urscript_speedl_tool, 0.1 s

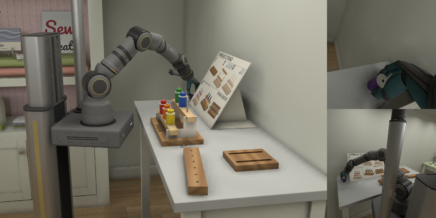R 155 435 1885, 0 100 0, 79 0 61, 28, tips 13 19 104, 20 60 105, 6 59 105. Base. Camera 465, 0 26 97, 100 0 0

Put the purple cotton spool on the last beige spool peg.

speedl(in_tool([0.000, 0.000, 0.000, 0.00, 0.00, 0.00]), a=5)
rq_move(214)
set_thumb([0.000, 0.000, 0.000])
set_index([0.000, 0.000, 0.000])
set_middle([0.000, 0.000, 0.000])
set_base([0.000, 0.000, 0.00])
